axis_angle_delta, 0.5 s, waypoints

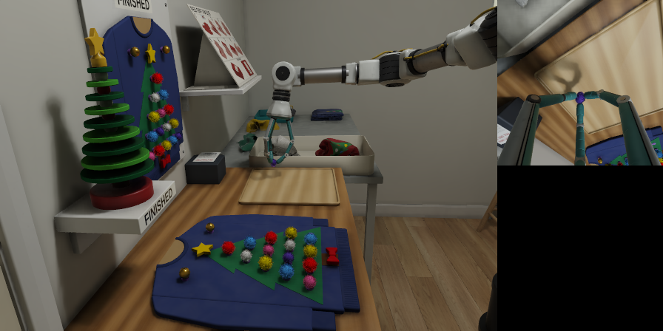R 595 -457 892, 13 22 -97, -51 85 12, 17, tips 0 -15 199, 13 8 199, -13 8 199. Base. Camera 466 717 1281, 17 -93 -32, -98 -16 -6

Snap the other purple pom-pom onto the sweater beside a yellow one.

position: -6.5 20.2 0.7; rotation: 0.67 0.68 0.30 0.4; gripper: 0.2; thumb: 0.0 0.6 -0.2; index: -0.9 -0.5 -0.3; middle: 0.8 -0.5 -0.3
base: 0.0 0.0 0.0
